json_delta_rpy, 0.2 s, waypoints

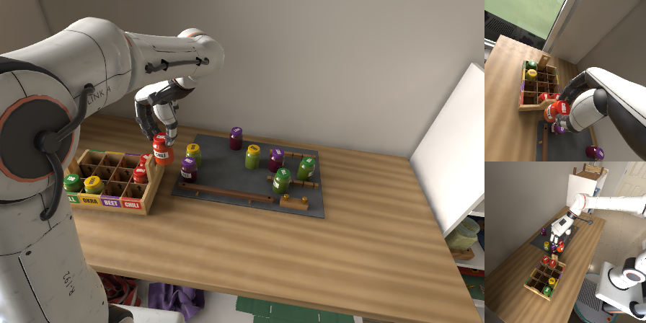R 560 37 258, 1 -1 -100, 51 86 0, 34, tips 21 36 176, 34 91 178, 9 92 177, -15 60 80, -31 59 72. Base. Camera -43 -206 743, 74 2 -67, 9 -99 7

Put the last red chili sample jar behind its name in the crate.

{"arm": {"position": {"x": -31.1, "y": 38.9, "z": -4.4}, "rotation": {"roll": 0.7, "pitch": 0.7, "yaw": 9.5}, "grip": 0.14, "thumb": {"thumb_x": 3.5, "thumb_y": 28.0, "thumb_z": -8.0}, "index": {"index_x": -2.4, "index_y": -14.0, "index_z": -4.1}, "middle": {"middle_x": -0.5, "middle_y": -11.5, "middle_z": -4.4}, "ring": {"ring_x": -0.3, "ring_y": 0.4, "ring_z": -0.1}, "little": {"little_x": 0.8, "little_y": 0.0, "little_z": 0.2}}, "base": {"forward": -0.1, "left": 0.0, "turn_left": 0.0}}
